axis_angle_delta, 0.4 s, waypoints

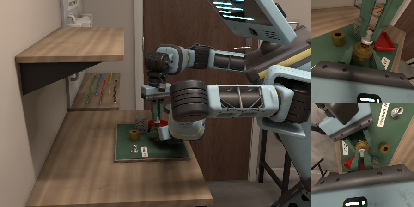R 521 31 951, 0 0 -100, 80 59 0, 11. L 521 32 884, 68 -63 -38, -68 -73 0, 49. Base. Camera 248 1393 1423, 19 -94 -29, -98 -20 0

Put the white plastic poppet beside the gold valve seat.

right position: 0.5 0.2 2.2; rotation: 0.00 0.00 -1.00 17.0; gripper: 0.9
left position: 0.1 0.0 0.0; rotation: 0.03 -0.22 0.97 0.2; gripper: 3.9
base: 0.0 -0.1 0.0
